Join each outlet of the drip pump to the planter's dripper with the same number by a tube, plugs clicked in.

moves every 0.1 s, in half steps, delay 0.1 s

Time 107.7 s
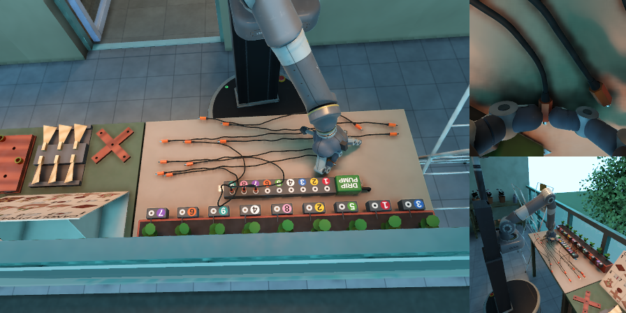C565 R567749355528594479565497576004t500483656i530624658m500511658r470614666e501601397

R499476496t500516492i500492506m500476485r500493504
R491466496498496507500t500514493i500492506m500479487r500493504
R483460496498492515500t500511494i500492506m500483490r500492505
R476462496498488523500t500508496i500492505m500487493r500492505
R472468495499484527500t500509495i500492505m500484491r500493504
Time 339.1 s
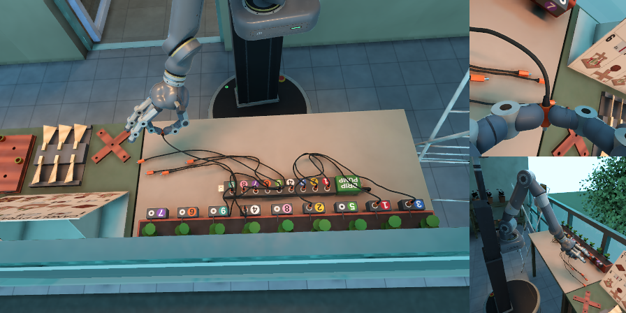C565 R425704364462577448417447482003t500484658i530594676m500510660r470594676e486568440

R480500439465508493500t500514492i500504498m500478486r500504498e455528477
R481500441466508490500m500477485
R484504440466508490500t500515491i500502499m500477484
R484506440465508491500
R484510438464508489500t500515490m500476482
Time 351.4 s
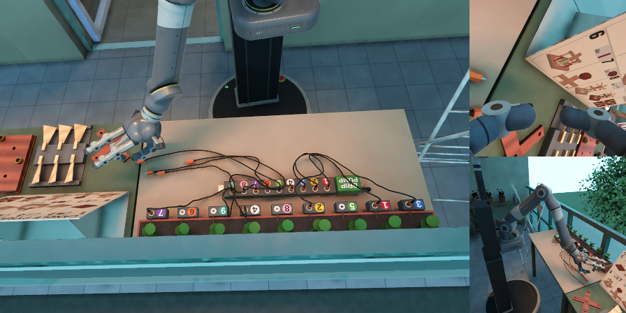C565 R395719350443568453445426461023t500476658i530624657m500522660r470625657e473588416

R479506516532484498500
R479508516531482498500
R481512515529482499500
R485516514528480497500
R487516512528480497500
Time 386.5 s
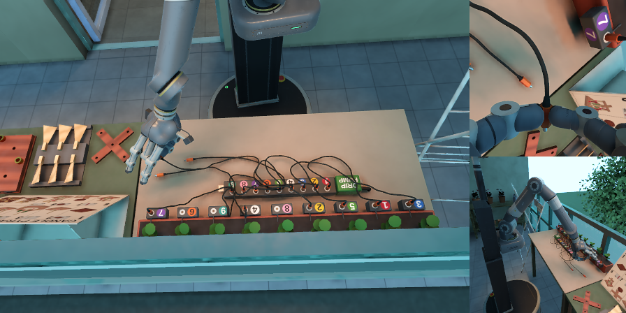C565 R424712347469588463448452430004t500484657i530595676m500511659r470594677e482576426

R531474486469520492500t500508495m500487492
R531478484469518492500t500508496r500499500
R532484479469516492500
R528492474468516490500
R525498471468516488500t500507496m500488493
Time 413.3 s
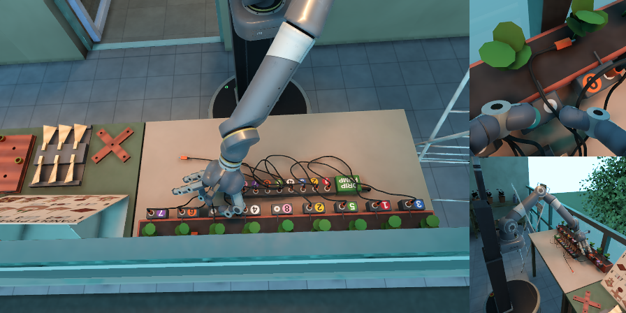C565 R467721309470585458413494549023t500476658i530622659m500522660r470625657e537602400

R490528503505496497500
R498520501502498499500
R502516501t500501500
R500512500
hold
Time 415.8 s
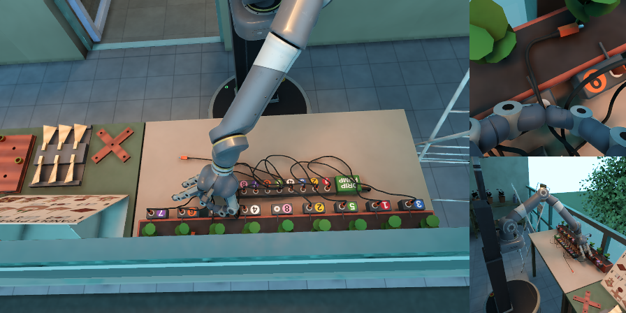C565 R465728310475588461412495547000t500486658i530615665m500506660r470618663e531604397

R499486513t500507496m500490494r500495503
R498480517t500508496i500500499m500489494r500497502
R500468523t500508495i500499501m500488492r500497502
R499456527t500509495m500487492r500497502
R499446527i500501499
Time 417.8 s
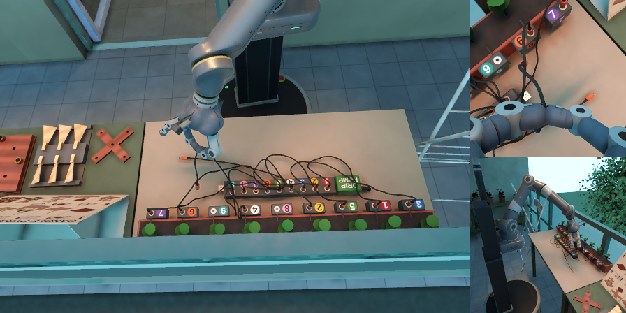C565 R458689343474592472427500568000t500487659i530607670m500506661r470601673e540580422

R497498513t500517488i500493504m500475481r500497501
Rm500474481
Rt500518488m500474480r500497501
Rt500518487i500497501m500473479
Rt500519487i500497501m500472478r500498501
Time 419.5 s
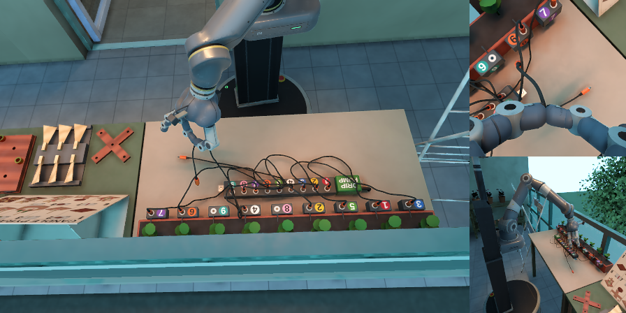C565 R457685347473592472429501570000t500488659i530595676m500506661r470595676e540577426

R479466545489524499500
R472474553487528497500
R467486556487528497500
R463496557488528495500
R463502557490528494500
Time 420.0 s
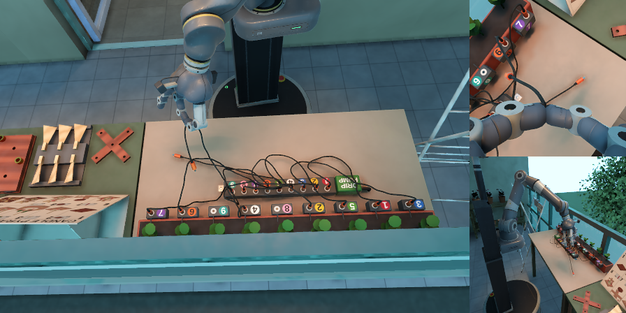C565 R451677360469590468446511583000t500487659i530595676m500506661r470595676e542572437

R465512555494526493500
R466522550496526493500
R466534544500524492500
R471544539501524489500
R475552531503524489500
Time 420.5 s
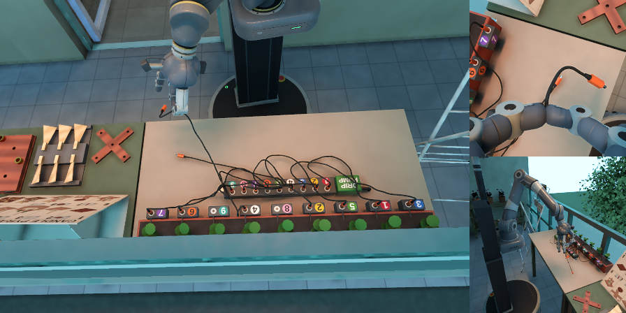C565 R441682374468590471469519593000t500488659i530595676m500506661r470595676e538570436

R478558526508522490500
R481560522512522489500
R482560519513522488500
R482560519515522488500
R486560518518522489500
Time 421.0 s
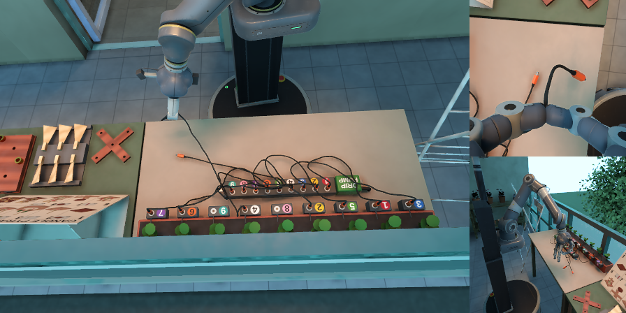C565 R435699382473595485493513599000t500488659i530595676m500506661r470595676e532579419

R493562514520520489500
R500564508520520489500
R509564502516516492500
R517564495511510495500
R525562493506506498500
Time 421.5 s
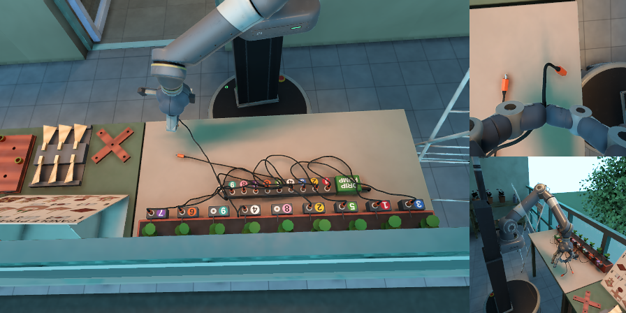C565 R434717385483598507513495599000t500488659i530595676m500506661r470595676e529598400

R529558492
R533556491
R534556489
R534554489
R534552489
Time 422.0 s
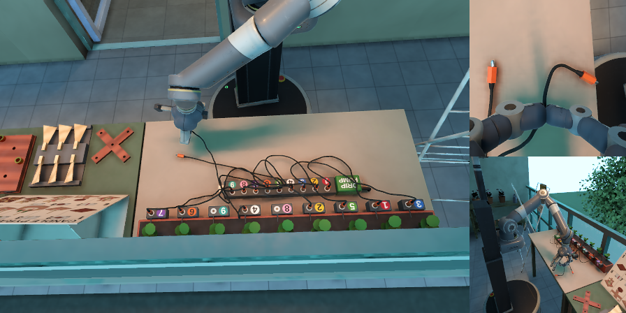C565 R442734383484598510516492598000t500488659i530595676m500506661r470595676e532609395

R527542493
R521532494
R514522496
R510514497
R506506498
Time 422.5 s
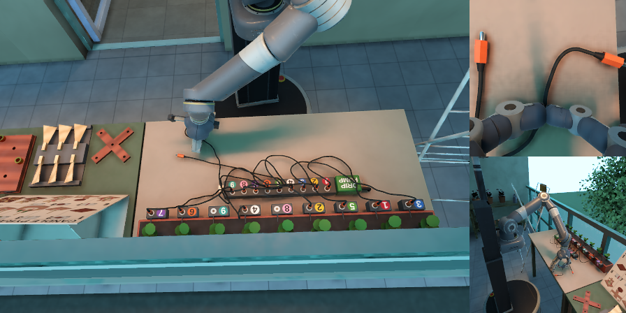C565 R449744381483598510516493598000t500488659i530595676m500506661r470595676e536615392

R502502499
hold
hold
R502500493499498498500
R509500487499496498500
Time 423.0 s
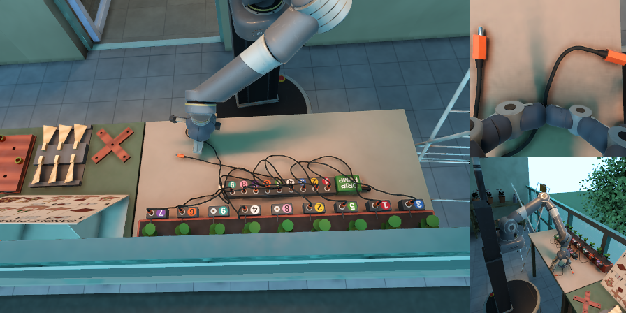C565 R450745381484598510516493598000t500488659i530595676m500506661r470595676e536615392

R513498480500494500500
R518498473500492500500
R520500466499492498500
R522502459499490498500
R529500459500488500500
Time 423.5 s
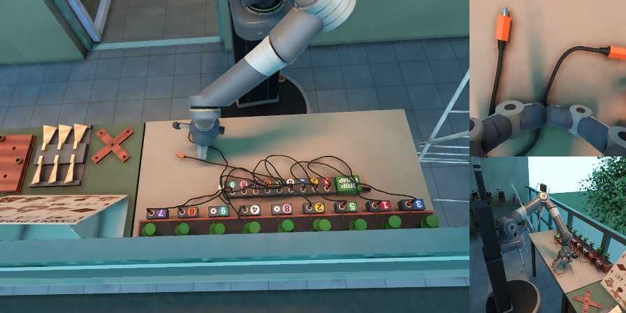C565 R454745374484598509510493599000t500488659i530595676m500506661r470595676e538616393

R536500462499488498500
R541500475499488498500
R546500488499488498500
R550502501499488498500
R549502514499488498500
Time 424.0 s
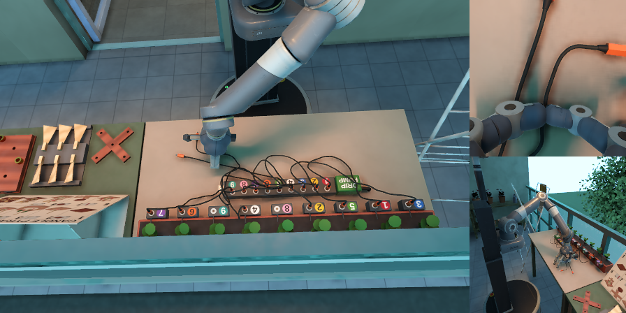C565 R464745366485599507498493600000t500488659i530595676m500506661r470595676e544615395

R545500521500488500500
R541500524499488498500
R536500520499490498500
R526502514502494499500
R520502511502496499500
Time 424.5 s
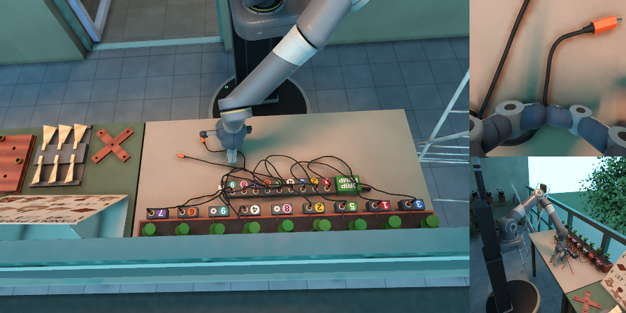C565 R476746371485599504487494599000t500488659i530595676m500506661r470595676e551610401

R512500507
R505498503499498498500
hold
R500500500500500500500
hold
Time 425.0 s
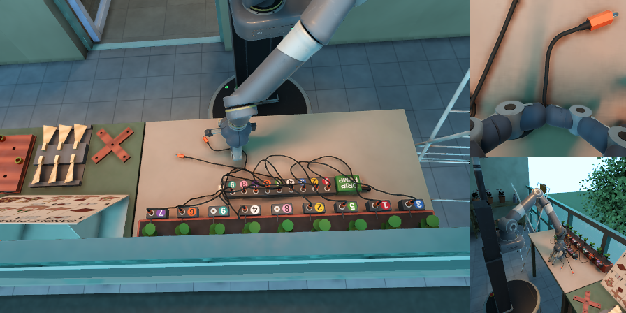C565 R479746373485599505484493598000t500488659i530595676m500506661r470595676e552608403

Rm500472478
R498506501t500512491i500508496m500482485r500507497
R500510500t500498498i500517491m500501495r500520489
R500506500t500489499i500527483m500515499r500518489
Rt500487500i500523484m500518500r500518488
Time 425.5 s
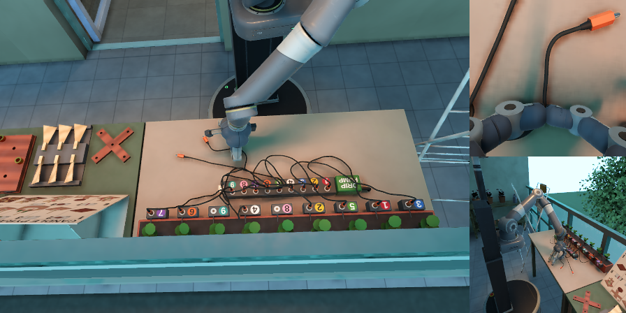C565 R479747373485599505484493598000t500487659i530602673m500506660r470603673e552609402

Rt500489500i500513490r500514489
Ri500505495m500507501
hold
Ri500502498r500503497
R500494500i500505496
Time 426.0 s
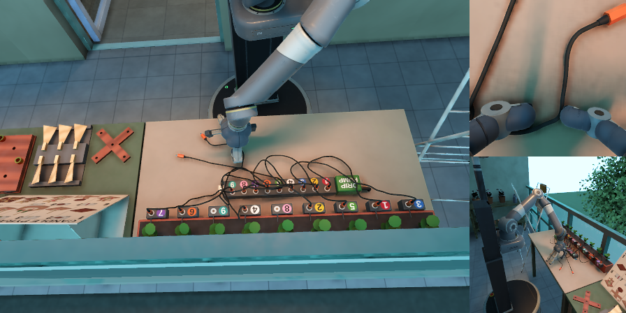C565 R479747373485599505484493599024t500475658i530621660m500523660r470622659e552609402

R500484500t500500501i500505496
R500474500i500503497
R500468500500498500500t500501500
R500464500504490499500
R496460501505482497500i500503497
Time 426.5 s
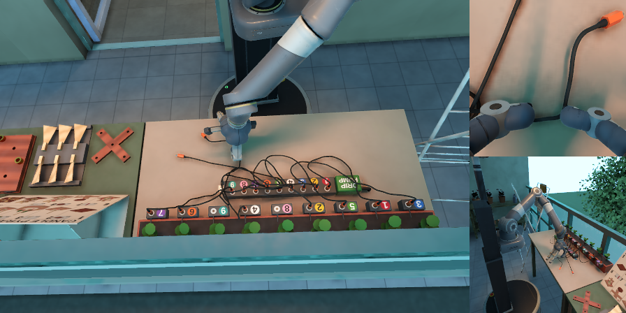C565 R479742373485599504484493598025t500475658i530623659m500523660r470622659e553606405

R494466502507472496500
R492474502509466496500
R490480501511466493500
R486482504511466493500
R483484505509466494500
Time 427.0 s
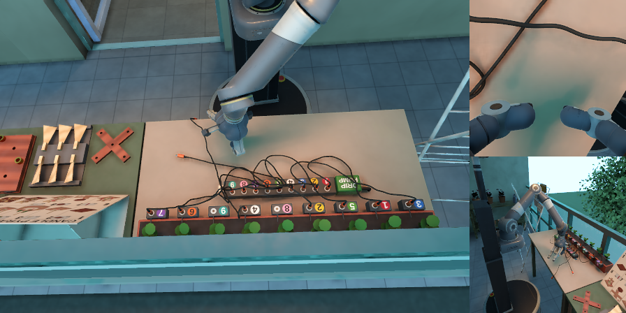C565 R478733373488599508458487590024t500475658i530622659m500523660r470622659e548598407

R481486505509466494500
R479488506509464496500
R479492506509464496500
R479496506509466494500
R477498506509466494500
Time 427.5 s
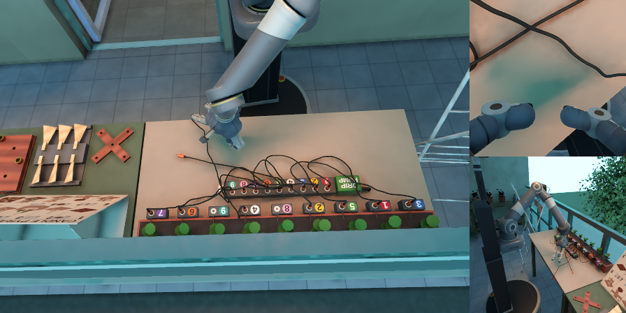C565 R473730375489599513429483568024t500475658i530622659m500523660r470622659e539594407

R477498506509466496500
R477498506509466496500
R477500506511466495500
R475500507511466493500
R477500506509466494500
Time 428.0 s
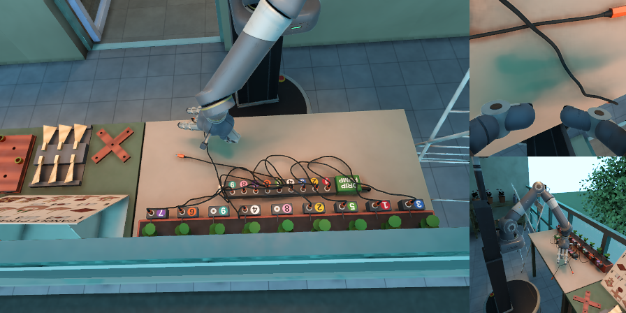C565 R466729377489598519410483539024t500475658i530622659m500523660r470622659e531593405

R477500506509466496500
R479502506509466496500
R479504506509466494500
R479506506509466494500
R477508506509466496500
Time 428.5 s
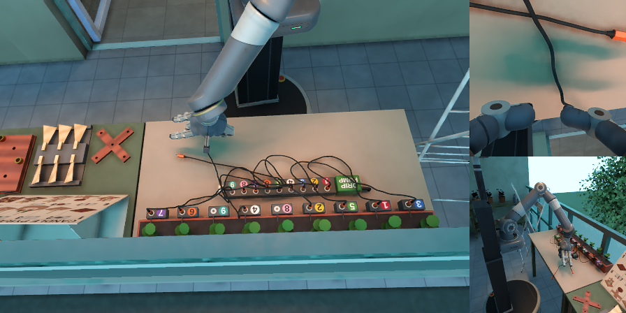C565 R460730378488597523401486509024t500475658i530622659m500523660r470622659e523593403

R481512505509464496500
R485516504509464494500
R489520505509466494500
R490522503509466496500
R496524501507468496500
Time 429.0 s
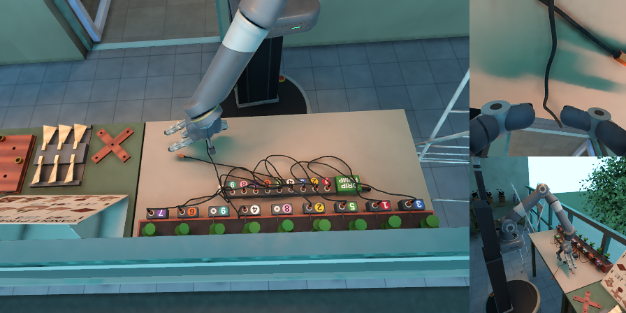C565 R455734380485595527405493470024t500475658i530622659m500523660r470622659e518595401

R500524500507470496500
R500522500505480497500
R500520500
hold
hold
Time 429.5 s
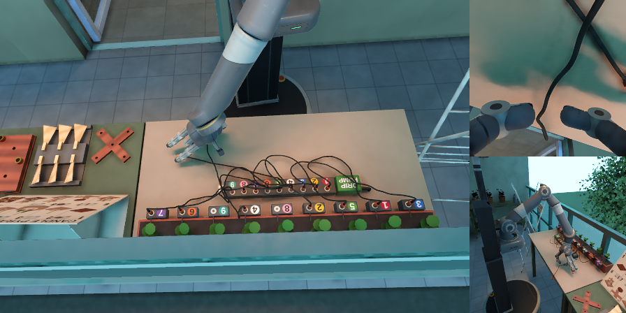C565 R454740380482594529414499450024t500475658i530622659m500523660r470622659e516598398

hold
R500500500
Ri500502498m500499500r500503498
R500494500t500501500i500503497r500504496
R498488501r500502498
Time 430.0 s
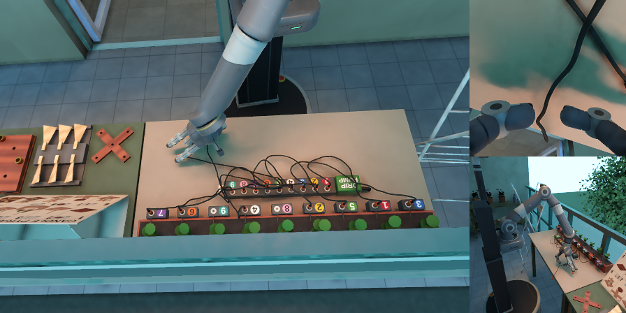C565 R454740380482594529413499450024t500475658i530622659m500523660r470623658e516599398

R499482502i500504496
R497478505499500502500
R493478512490506509500
R491480521479512516500
R488486526476514519500
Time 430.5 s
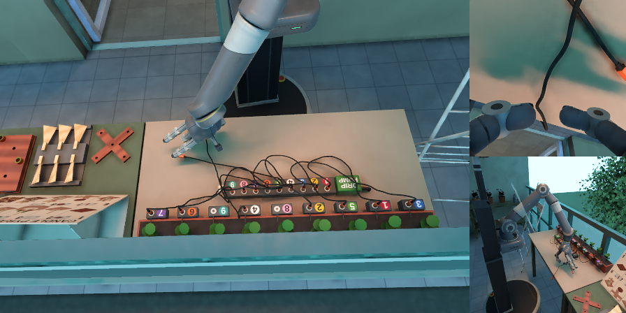C565 R452735382478595524412492453023t500476658i530622660m500522660r470625657e517594401

R486492526474514519500
R486496524474512519500
R484498527474512519500
R483500523472510518500
R479500516470508518500
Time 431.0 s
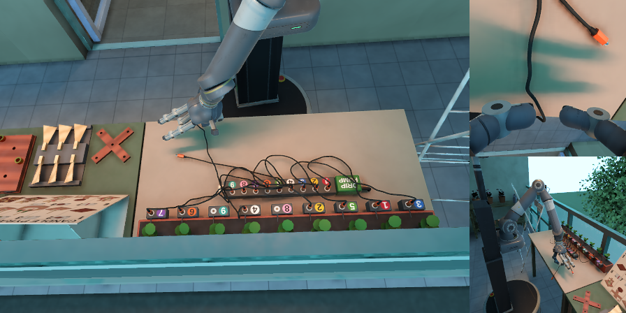C565 R448733388463593504411466470023t500476658i530622660m500522660r470625657e523587408

R469502500469508516500
R459502486469506514500
R449504478470504510500e416492503
R444502477469502506500e406498504
R445502485469500500500e403500507
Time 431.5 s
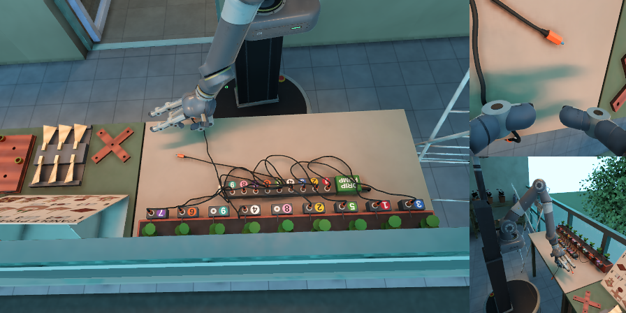C565 R437734386451585480415448489023t500476658i530622660m500522660r470625657e511584410

R448504497470498497500e400502514
R449506511472496495500e399506518
R455508532473496491500e397508525
R464510551474496486500e398510530
R479512563475494482500e406518528
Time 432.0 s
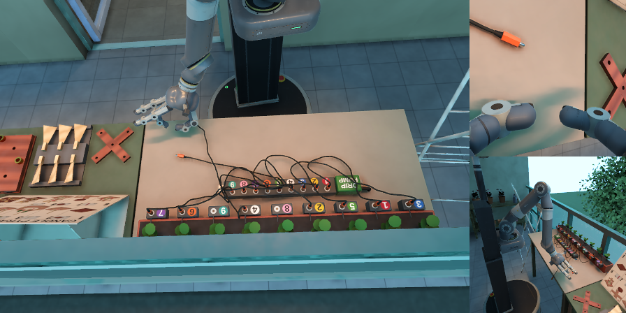C565 R424735387454579460414450500023t500476658i530622660m500522660r470625657e485585413

R496514571476494477500e409520530
R513518575477496475500
R525520574479496474500
R535524563480496472500
R542526549479496468500
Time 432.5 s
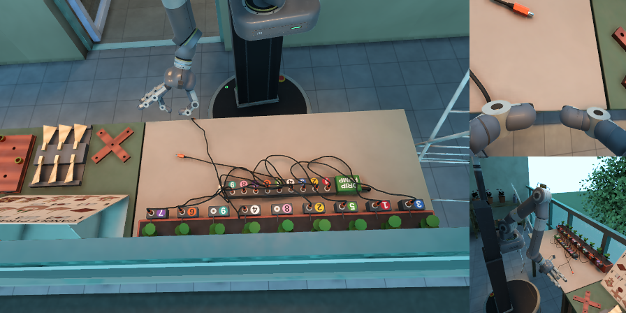C565 R426739407473575440404471507023t500476658i530622660m500522660r470625657e459591424

R543528536481496468500
R537530523483498467500
R530530513484500469500e440552530
R522530507486500471500
R515526502490500478500
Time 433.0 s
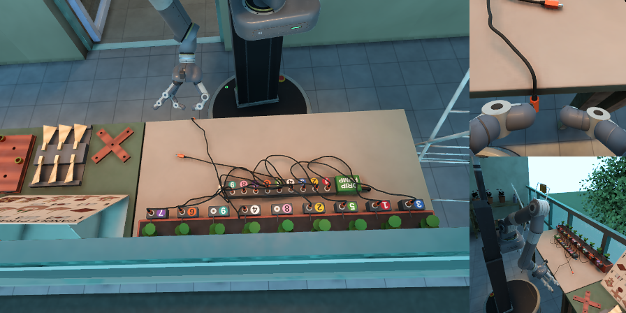C565 R437747414495568427400502509023t500476658i530622660m500522660r470625657e438603436

R511522501495500489500
R508516500
hold
hold
hold
hold
